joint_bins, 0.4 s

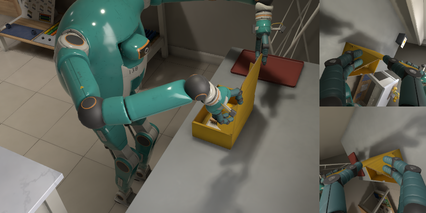R joints 80 62 -53 85 -76 62 -26, 603 -147 1036, 29 58 -76, -36 -67 -65, 44, tips 0 -32 145, 12 30 147, -12 30 147. L joints 78 57 -47 77 -76 69 -35, 614 150 1038, 24 -61 -75, 30 -69 66, 44, tips 0 31 145, 12 -30 147, -12 -30 147. Torso joints 470. Base. Camera 836 -963 1835, -39 62 -68, 88 47 -8

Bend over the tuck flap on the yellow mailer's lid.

152 105 121 86 144 150 198 50 128 133 127 128 125 127 128 125 127 157 104 118 78 141 153 199 62 128 125 127 128 130 127 128 130 127 128 128 128 128
